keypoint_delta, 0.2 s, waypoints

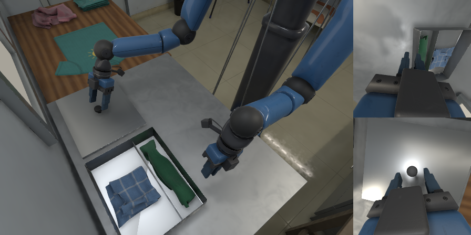R -311 671 552, -26 88 -39, -83 0 56, 60. L 113 607 235, -26 95 -18, -85 -32 -42, 18. Base. Camera 729, 2 81 58, 100 -2 0

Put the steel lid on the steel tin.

R500502498 L551494494510506507512502505 B500500500
